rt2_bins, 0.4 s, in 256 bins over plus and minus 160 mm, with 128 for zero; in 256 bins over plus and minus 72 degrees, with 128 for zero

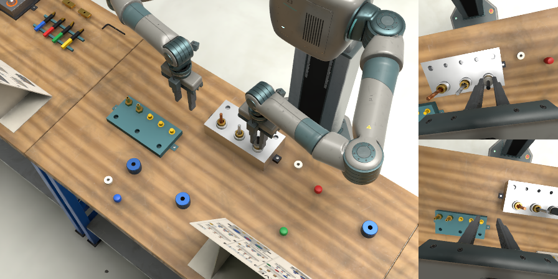R 502 -189 161, 0 0 -100, 0 100 0, 48. L 451 69 97, 0 0 -100, 3 100 0, 25. Base. Camera 1227 569 1701, -37 -34 -86, -62 78 -4

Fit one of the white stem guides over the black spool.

0 145 111 169 128 128 128 160 128 129 146 128 128 128 175 128 128 128
